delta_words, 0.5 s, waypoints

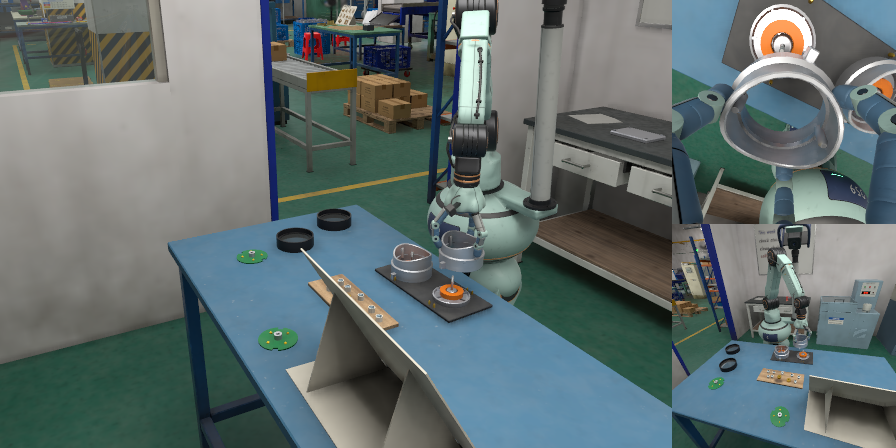R 299 609 1305, 1 100 0, -47 1 88, 92, tips 0 -55 146, 46 26 146, -47 27 146. Base. Camera 749, 0 39 92, 100 0 0

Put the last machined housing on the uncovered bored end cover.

R left 25 down 4 near 44 close 15t500523497i470483493m530482493
